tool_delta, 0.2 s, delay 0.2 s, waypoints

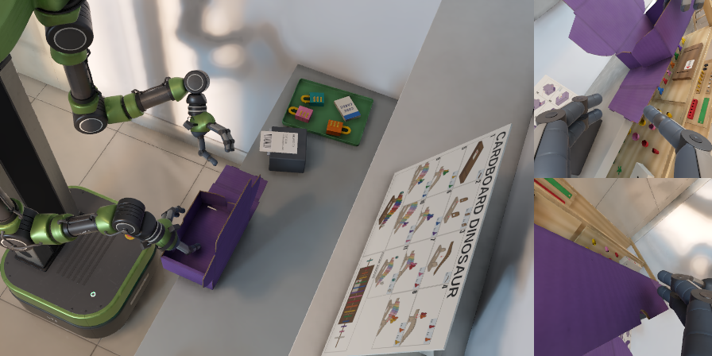R -169 1657 841, 44 73 52, -50 -28 82, 94, tips 0 -56 146, 12 55 147, -12 55 147. L -82 1640 1092, 54 23 -81, -61 77 -19, 56, tips 0 37 145, 12 -36 147, -12 -36 147. Base. Camera 2471, 3 85 52, 100 -4 0

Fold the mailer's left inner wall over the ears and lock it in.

R508495507498503503517t500482495i500500500m500500500 L462526512526506454499t500500500i500500500m500500500 B500500500
